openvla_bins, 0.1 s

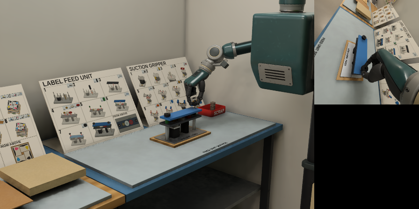R 159 -11 1777, -1 97 26, -90 11 -42, 9, tips 15 32 124, 15 65 125, 7 45 63, -10 43 55, -22 42 50. Base. Camera 597, 0 -97 -26

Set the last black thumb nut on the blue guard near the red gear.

128 130 129 128 128 128 0 128 128 128 128 128 128 128 128 128 128 128 128 128 128 128 128 128 128
